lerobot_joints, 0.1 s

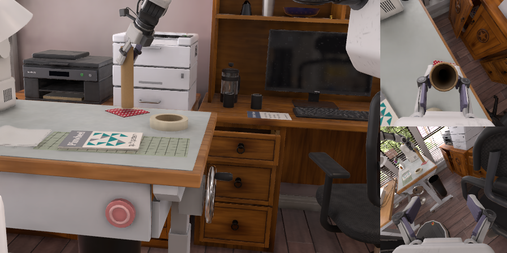R joints 151 74 112 16 -33 82, 506 -351 1183, 47 81 -36, 74 -58 -35, 96. L joints 105 27 44 -37 -31 -132, 750 625 1106, 38 43 -82, 75 -66 0, 41. Torso joints 845. Camera -700 504 1287, 96 -7 -27, -6 -100 4
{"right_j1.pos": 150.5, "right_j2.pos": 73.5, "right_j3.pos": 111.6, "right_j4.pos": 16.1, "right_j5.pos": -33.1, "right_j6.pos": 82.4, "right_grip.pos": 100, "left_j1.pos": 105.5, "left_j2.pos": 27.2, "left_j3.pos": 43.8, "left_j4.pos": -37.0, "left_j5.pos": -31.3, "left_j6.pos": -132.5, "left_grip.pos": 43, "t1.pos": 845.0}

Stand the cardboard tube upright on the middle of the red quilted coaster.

{"right_j1.pos": 150.5, "right_j2.pos": 73.5, "right_j3.pos": 111.6, "right_j4.pos": 16.2, "right_j5.pos": -33.1, "right_j6.pos": 82.3, "right_grip.pos": 100, "left_j1.pos": 105.2, "left_j2.pos": 27.2, "left_j3.pos": 43.8, "left_j4.pos": -37.0, "left_j5.pos": -31.0, "left_j6.pos": -132.5, "left_grip.pos": 40, "t1.pos": 845.0}
